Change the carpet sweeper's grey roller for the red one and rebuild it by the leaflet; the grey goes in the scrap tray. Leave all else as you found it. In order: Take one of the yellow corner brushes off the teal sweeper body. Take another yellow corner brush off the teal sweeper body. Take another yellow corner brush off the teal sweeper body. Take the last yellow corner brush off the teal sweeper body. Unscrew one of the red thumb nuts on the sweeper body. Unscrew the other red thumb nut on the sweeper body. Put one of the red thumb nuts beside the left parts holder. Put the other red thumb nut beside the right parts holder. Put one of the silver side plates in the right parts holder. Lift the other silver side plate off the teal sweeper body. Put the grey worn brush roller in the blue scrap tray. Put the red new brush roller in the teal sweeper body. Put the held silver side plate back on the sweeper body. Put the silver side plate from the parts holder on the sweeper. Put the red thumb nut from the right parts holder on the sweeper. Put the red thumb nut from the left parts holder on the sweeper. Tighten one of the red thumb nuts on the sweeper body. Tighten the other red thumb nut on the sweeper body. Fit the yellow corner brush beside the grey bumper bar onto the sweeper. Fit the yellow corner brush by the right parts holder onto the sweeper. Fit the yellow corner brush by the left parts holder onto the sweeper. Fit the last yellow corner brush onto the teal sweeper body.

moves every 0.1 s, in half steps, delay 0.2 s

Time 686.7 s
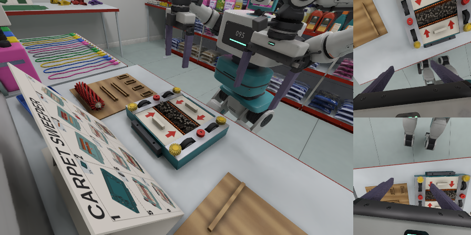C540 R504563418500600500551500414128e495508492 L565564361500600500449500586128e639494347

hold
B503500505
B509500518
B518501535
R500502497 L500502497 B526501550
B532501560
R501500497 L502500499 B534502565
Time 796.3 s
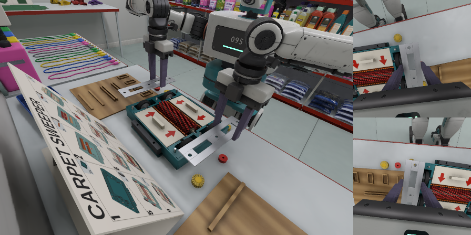C540 R485583407500600500565500424061e455523475 L543583339500600500565500424061e617521325

R527508468 L473510532
R527508468 L473510532
R526510469 L474510531
R523514472 L476512526
R516518482 L486516517
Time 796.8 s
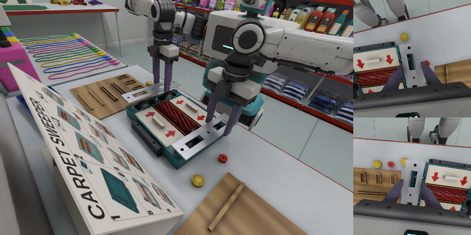C540 R491585400500600501565500424061e456521466 L538586345500600500565499424061e610521325

R507522493 L494522508
R501520499 L500522503501500501500
R500518500 L500518500
R499518501 L500516497e500500500
R499516501 L500516500
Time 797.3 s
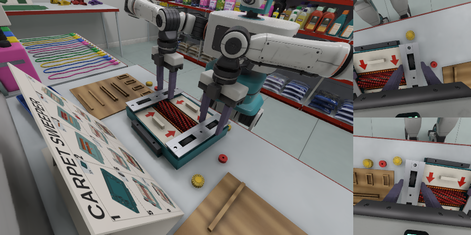C540 R495590396500600500565500424061e456522461 L535591350500600500565500424061e606523326

R500508500 L501508501
hold
L500502500
hold
hold
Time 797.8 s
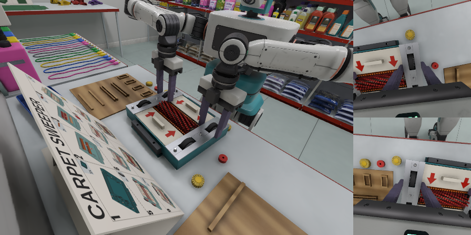C540 R494594396500600500565500424061e456524460 L535594349500600500565500424061e606524326

R500502500500500500511 L500502500500500500511
hold
hold
hold
hold
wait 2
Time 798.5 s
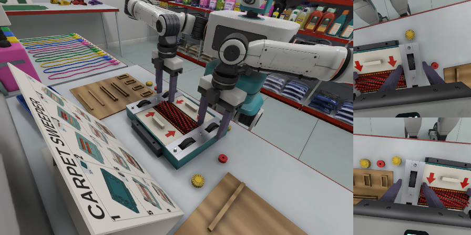C540 R494594396500600500565500424072e456524460 L535594349500600500565500424072e606524326

hold
R500480500 L500482500
R499460504 L500462497
R491448522e501474530 L506448486
R484450546500498500470 L513448471500500500470
R476468568 L522466451
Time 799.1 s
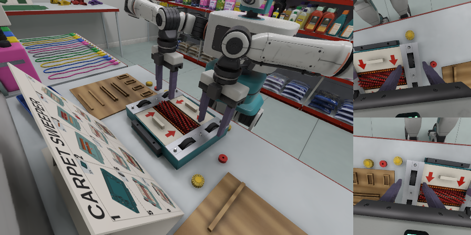C540 R494588397500600500565500424072e456522461 L535589349500600500565500424072e606522326

R470490582 L529488438
R467500587 L532504433
R467504587 L529514435
R473526576 L522534451
R478548560 L515550469
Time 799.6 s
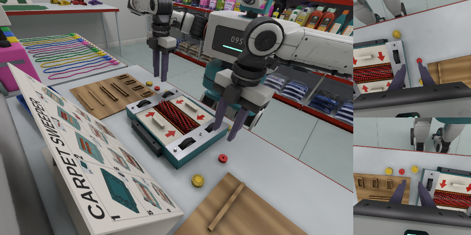C540 R487583417500600499565499424042e455523483 L542583334500600500565501424042e615522325

R487554535 L507550485
R494546511e501514516 L501536496
R500528500e499504501 L500520500
Re499500499
R500500500
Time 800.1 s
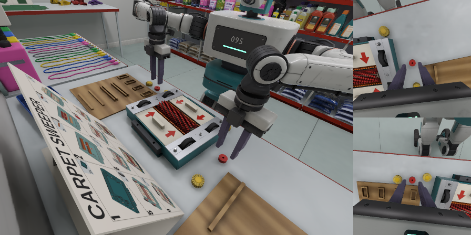C540 R483594428500600500565500424042e456531498 L544594328500600500565500424042e620527323

hold
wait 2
R500516500 L501516499
R501534501 L501534499
R501538501 L501540499
R500534500 L500534500
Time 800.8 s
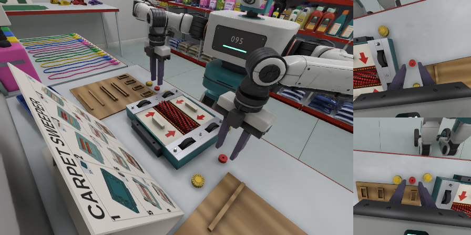C540 R483596428500600500565500424042e456532498 L545596328500600500565500424042e620528323

R500526500 L500526500
R500518500 L500518500
R500510500 L500508500
hold
hold
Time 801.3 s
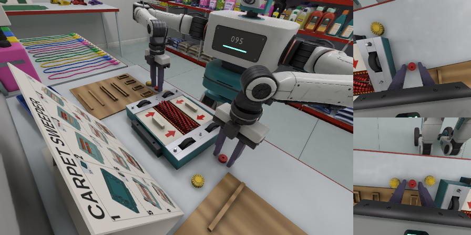C540 R483604428500600500565500424042e456534498 L545604328500600500565500424042e620532322

R500500500500500500460 L500500500500500500460
R500500500500500500460 L500500500500500500460
R500500500500500500460 L500500500500500500460
hold
R500500500500500500473
L500500500500500500475
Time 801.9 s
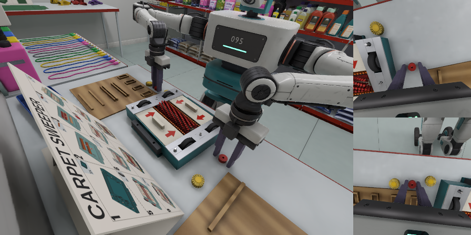C540 R483604428500600500565500424027e456535498 L545604328500600500565500424034e620532322

hold
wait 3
R500480500 L500482500
R500458500500498500500 L500460500500498500500e499474504
R500434500500482500500e503474503 L500444500500482500500
R500420494500466500500 L499438501500464500500
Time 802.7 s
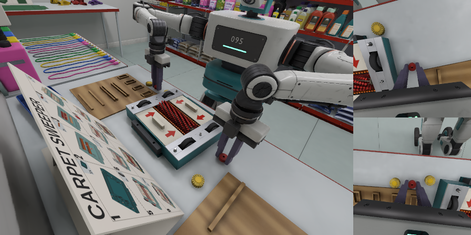C540 R483601428500600500566500424026e456534498 L545602328500600500565500424025e620531322

R503422472500458500500 L494434506500458500500
R505438448503456500500 L487438513501456499500
R507466427503456500500 L474454525501454499500
R509490411500456500500 L461474538500454500500
R507500407497456500500 L454488545500456500500
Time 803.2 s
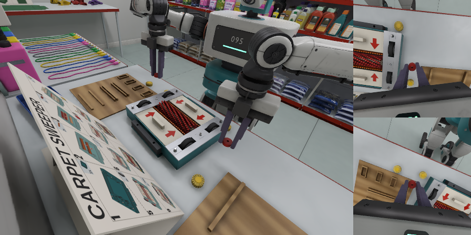C540 R484583420500600501587500451026e455526491 L543585330500600500587500451025e618523324

R507500407497456500500e506486414 L453496546500456500500
R507500407497456500500e511488414 L455500546500458500500
R507500410497458500500e514494417 L458500543500462500500
R505502425497466500500 L466500533500468500500
R504502446499474501500 L476502524501478501500
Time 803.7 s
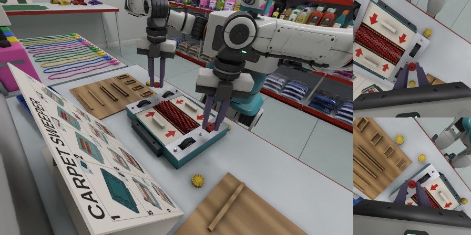C540 R486582395500600501600500491026e456522465 L530582342501600500600499490025e605518328

R503502472499486501500 L487500513500488503500
hold
R499498499 L501500501500500500500
hold
hold
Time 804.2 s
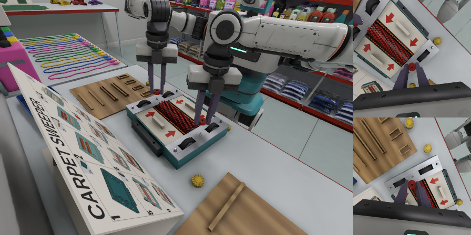C540 R487583385500600500600500507026e458522454 L526582346500600500600500505025e599516330

hold
hold
R500514514 L500514486
R497528525 L500526475
R497532520 L500530480
R500528511 L500526489
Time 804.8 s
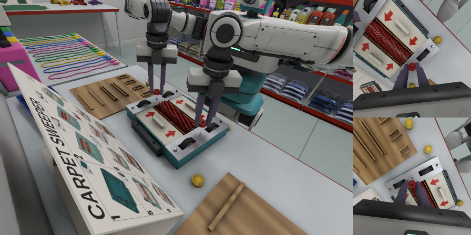C540 R487584387500600500600500507026e458522455 L526585344500600500600500505025e600517329

R501524504 L501524496
R500520500 L500518500
R500512500 L500512500
hold
hold
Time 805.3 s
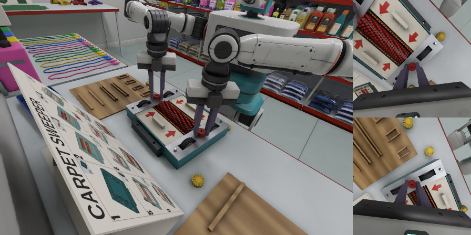C540 R486591389500600500600500507026e456526458 L526591342500600500600500505025e600521328

R500502500500546500500 L500502500500540500500
R500502500500592500500e503486503 L500502500500580500500
R500502500500610500500 L500502500500594500500
R500502500500610500500 L500502500500594500500
R500502500500610500500 L500502500500594500500
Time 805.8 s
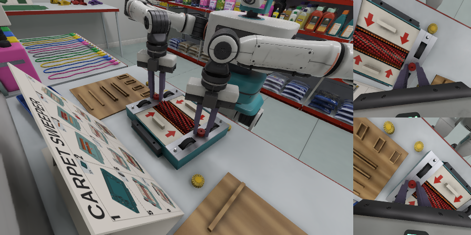C540 R486591389500600500593500464026e457525458 L526591342500600500595500467025e600522328

R500502500500610500500e503486503 L500502500500596500500e501504499
R500502500500610500500 L500502500500596500500
R500502500500610500500 L500502500500594500500
R500502500500610500500 L500502500500594500500
R500502500500610500500e504484501 L500502500500594500500
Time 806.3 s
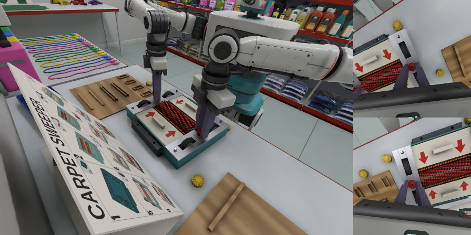C540 R486591389500600500515500401026e457522458 L526591342500600500534500406025e600524327

R500502500500610500500 L500502500500594500500
R500502500500610500500 L500502500500594500500
R501502499500610500500 L500502500501594499500
R501502499500610500500e506482500 L500502500501594499500
R500502500500610500500 L500502500500594500500
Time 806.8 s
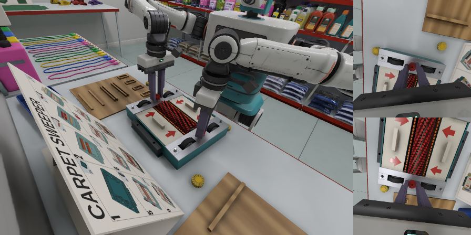C540 R486591389500600500422500437026e458518458 L526591342500600500448500415025e600527327

R499502499500610500500 L500502500500594500500
R499502499500610500500e507482499 L500502500499594499500
R499502499500610500500 L500502500499594499500
R499502499500610500500 L500502500500594500500
R499502499500610500500 L500502500500594500500
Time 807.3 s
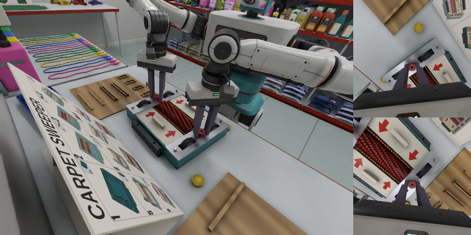C540 R486591389500600500407500536026e460514459 L526591342500600500401500487025e600530326

R499502499500610500500e510478499 L500502500499594499500e499500501
R499502499500610500500 L500502500500594500500
R499502499500610500500 L500502500500594500500
R499502499500610500500 L500502500499594499500
R499502499500610500500e514476497 L500502500499594499500
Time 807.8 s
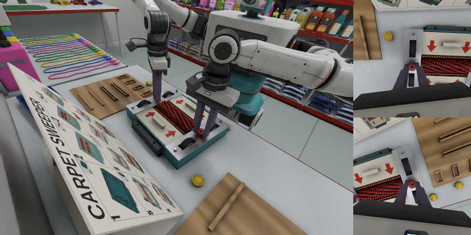C540 R486591389500600500484500599026e462509459 L526591342500600500428500569025e600531326

R499502499500602500510 L500502500499588499510
R499502499500564500509 L500502500500556500500
R500502500500522500500
L499500499499500499500
R500502500500488500500 L499498499499488499500
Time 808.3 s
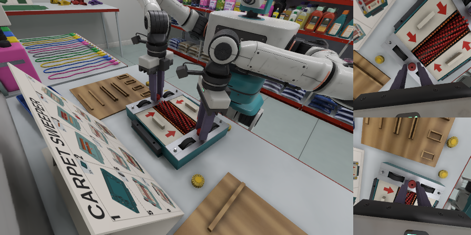C540 R486591389500600500560500580026e465504458 L526591342500600501489499599035e599533326

R500500500500448500500 L500498500500450500500
R500500500500410500500 L500500500500410500500
R499500499500394500500 L500500500500394500500e501486501
R500500500500392500500 L500500500500392500500
R500500500499390501500e493514501 L500500500500390500500
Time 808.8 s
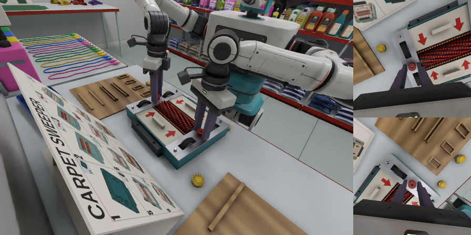C540 R486591389500600500518500598035e463506458 L526591342500600500445500584035e599532326

R500500500500390500500 L500500500500390500500
R500500500500390500500 L500500500500392500500
R500500500500392500500 L500500500500392500500
R500500500500392500500 L500500500500390500500
R500500500500390500500e494512500 L500500500499390501500
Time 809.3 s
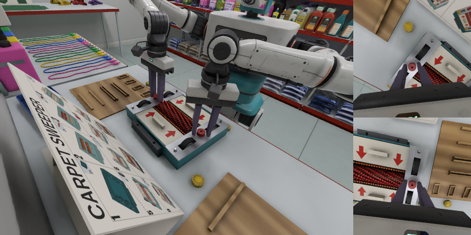C540 R486591389500600500424500565035e461512458 L526591342501600500400501496035e599530326

R499500501500390500500 L500500500499390501500
R500500500500392500500 L500500500500390500500
R500502500500392500500 L500500500501392501500e504488501
R500500500500390500500 L500500500501392501500
R501500501500390500500e497510500 L500500500500390500500
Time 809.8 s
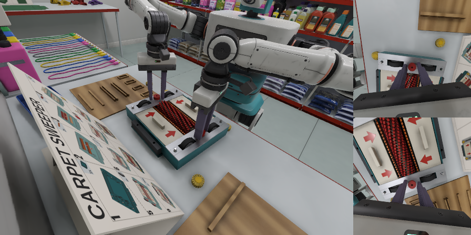C540 R486591389500600500405500468035e459516458 L526591342500600500454500411035e599528327

R500500500500392500500 L500500500500390500500
R500500500500392500500 L500500500500392500500
R500500500500390500500 L500500500500392500500
R500500500500390500500e499506499 L500500500500390500500
R500500500500392500500 L500500500500390500500
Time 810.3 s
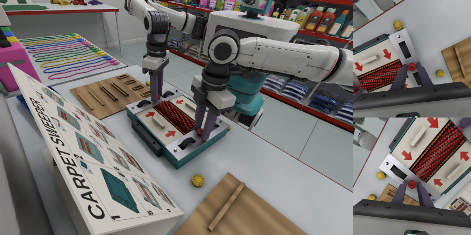C540 R486591389500600500479500402035e458520458 L526591342500600500552500415035e600525327

R501498499500392500500 L500500500500392500500e501482504
R500500500500390500500 L500500500500392500500
R500502500501390501500 L500498500500390500500
R500500500500390500500 L500500500500390500500
R500500500500390500500e499508499 L500500500500392500500
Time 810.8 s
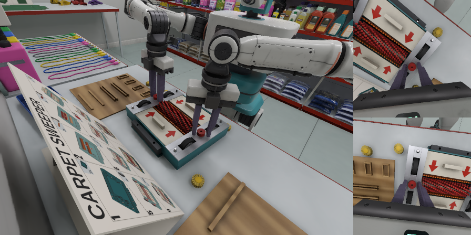C540 R486591389500600500574500433035e457523458 L526591342500600500600500502035e600521328

R499500501500398500479 L501500501500398500479
R500500500500436500500 L501500501500436500500
R500500500500478500500 L500500500500476500500
hold
hold
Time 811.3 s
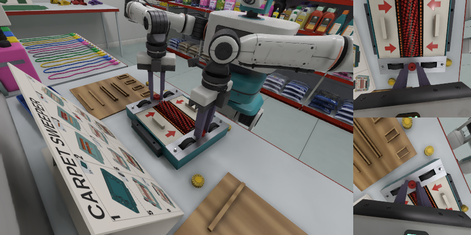C540 R486591389500600500600500507026e456526458 L526591342500600500568500574026e600518329

hold
hold
hold
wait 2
R500500500500546500500 L500500500500546500500
R500500500500592500500e503486500 L500500500500594500500
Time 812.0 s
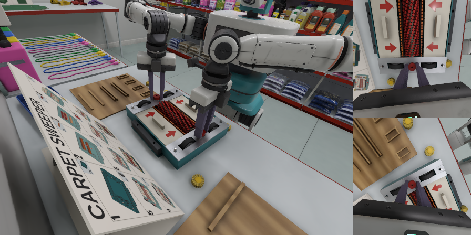C540 R486591389500600500600500507026e456526458 L526591342500600500567500574025e600518329

R500500500500608500500 L500500500500608500500
R500500500500608500500 L500500500499608499500
R500500500500610500500 L500500500499610499500
R500500500500610500500e504486499 L500500500500610500500
R500500500500610500500 L500500500500610500500
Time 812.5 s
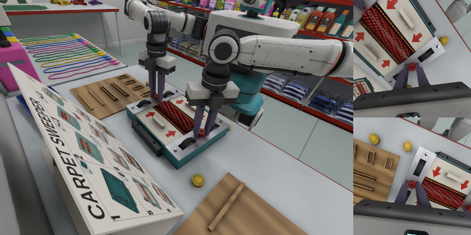C540 R486591389500600500577500437025e456524458 L526591342500600500600500508025e600521328

R500500500500610500500 L500500500500610500500e497506500
R500500500500610500500 L500500500500610500500
R500500500500610500500e506482500 L500500500500610500500
R500500500500610500500 L500500500500610500500
R500500500500610500500 L500500500500610500500
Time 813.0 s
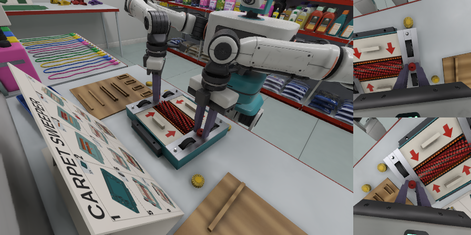C540 R486591389500600500474500403025e458520459 L526591342500600500548500412025e600525327

R500500500500610500500 L500500500499610499500
R500500500500610500500e506482500 L500500500500610500500
R500500500500610500500 L500500500500610500500
R500500500500610500500 L500500500500610500500
R500500500500610500500e506482503 L500500500500610500500
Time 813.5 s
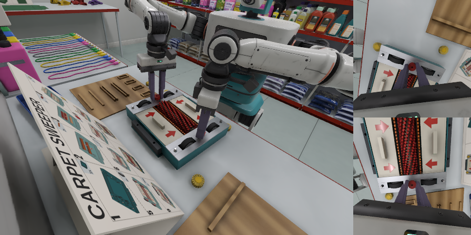C540 R486591389500600500407500464025e459517458 L526591342500600500457500410025e600528326

R500500500500608500500 L500500500500610500500
R500500500500608500500 L500500500500610500500e500500500
R500500500500610500500 L500500500500610500500
R500500500500610500500 L500500500500610500500
R500500500500610500500e510478502 L500500500500610500500
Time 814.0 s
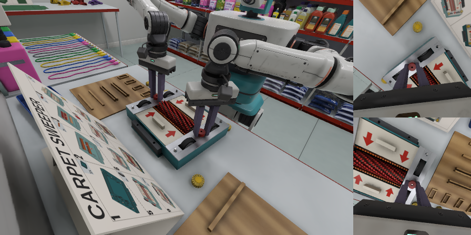C540 R486591389500600500422500562025e460512458 L526591342500600500400500492025e599530326

R500500500500610500500 L500500500500610500500
R500500500500610500500 L500500500500610500500
R500500500500610500500 L500500500500610500500
R500500500500602500510e513476499 L500500500500602500510
R500500500499564501500 L500500500500564500500
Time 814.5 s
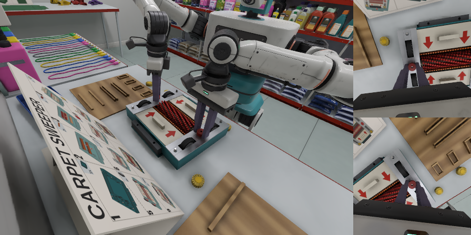C540 R486591389500600500515500599025e463507458 L526591342500600500443500582025e599532326

R500500500499524501500 L500500500500524500500
R500500500500502500500 L500500500500502500500
R500500500500488500500 L500500500500486500500
R500500500500450500500 L500500500500448500500
R500500500500410500500 L500500500500412500500
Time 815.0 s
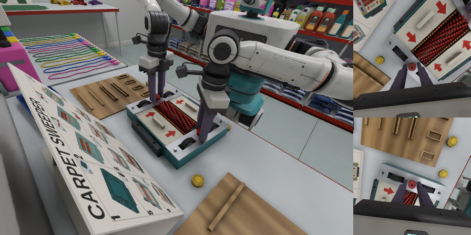C540 R486591389500600500560500580035e465504458 L526591342500600500489500599035e599533326

R500500500500394500500 L500500500500394500500e501486501
R500500500500392500500 L500500500500390500500
R500500500500390500500 L500500500500390500500
R500500500500390500500e493514498 L500500500500392500500
R500500500500390500500 L500500500500392500500
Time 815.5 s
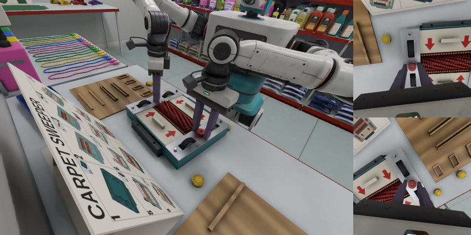C540 R486591389500600500487500599035e462509459 L526591342500600500422500563035e599531326

R500500500500390500500 L500500500500390500500
R500502500500392500500 L500500500500390500500
R500500500500392500500e496514499 L500500500500392500500
R500500500500390500500 L500500500499392501500
R500500500500390500500 L500500500499390501500
